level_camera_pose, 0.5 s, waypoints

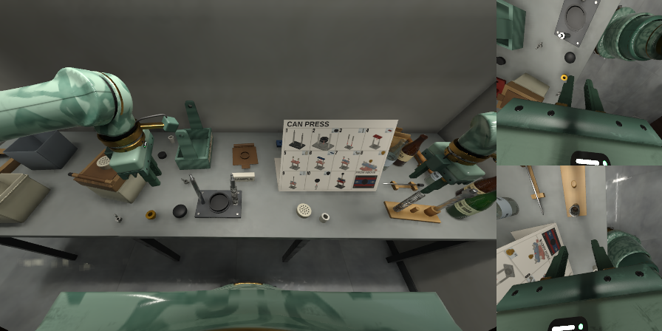R 533 444 285, -1 100 -1, 3 -1 -100, 45. L -232 349 241, 0 100 0, 23 -1 -97, 21. Base. Head 0 52. Camera 1430, 0 78 62, 100 0 0
R633611321499600499503499400045 L442587310500600500523499403021 B500500500 E500500

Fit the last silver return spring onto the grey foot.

R646617321500600499499499400045
